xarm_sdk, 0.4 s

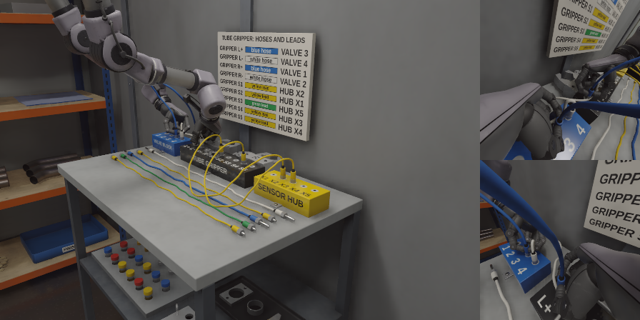R 440 -64 941, -29 43 -85, 88 47 -6, 2, tips 15 33 105, 22 56 109, 5 45 63, -12 42 56, -28 40 51. L 436 51 943, -47 -55 -68, -85 49 19, 0, tips 10 -35 107, 22 -54 109, 5 -45 63, -12 -43 56, -28 -40 51. Base. Camera -273 -1145 1309, 61 72 -32, 76 -65 1
right.set_servo_cartesian([440.3, -64.1, 940.9, -176.3, -31.2, 116.3])
right.set_gripper_position(20)
right.move_thumb(14.9, 33.1, 105.2)
right.move_index(21.7, 55.8, 109.1)
right.move_middle(5.0, 44.9, 62.9)
right.move_ring(-11.7, 42.5, 56.0)
right.move_little(-27.7, 40.1, 50.8)
left.set_servo_cartesian([435.9, 50.7, 942.5, 164.2, -44.6, -108.6])
left.set_gripper_position(0)
left.move_thumb(10.4, -35.5, 107.3)
left.move_index(21.5, -54.3, 109.4)
left.move_middle(5.0, -45.1, 62.9)
left.move_ring(-11.8, -42.8, 56.0)
left.move_little(-27.8, -40.5, 50.8)
base.move(0.0, 0.0, 0.0)

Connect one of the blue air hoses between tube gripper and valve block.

right.set_servo_cartesian([438.8, -64.9, 941.2, -175.9, -31.2, 116.3])
right.set_gripper_position(0)
right.move_thumb(20.9, 62.8, 90.9)
right.move_index(19.7, 28.6, 87.8)
right.move_middle(5.0, 45.0, 62.8)
right.move_ring(-11.7, 42.5, 55.9)
right.move_little(-27.7, 40.2, 50.7)
left.set_servo_cartesian([435.1, 51.4, 942.5, 164.3, -44.6, -108.7])
left.move_thumb(20.3, -63.0, 89.2)
left.move_index(19.6, -28.6, 86.5)
left.move_middle(5.0, -45.1, 62.8)
left.move_ring(-11.7, -42.9, 55.9)
left.move_little(-27.4, -39.9, 51.0)
base.move(0.2, 0.0, 0.0)
